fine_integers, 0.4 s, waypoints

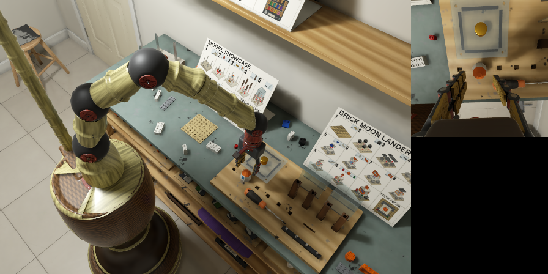R 502 -325 123, 0 1 -100, 15 -99 -1, 60. Base. Camera -52 -788 1298, 35 47 -81, 79 -61 -1
50220,-32504,12324,-31214,-2425,42,5980,0,0,0

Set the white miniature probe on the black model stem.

50370,-32422,5143,-31335,-2421,13,5982,-3,-2,2
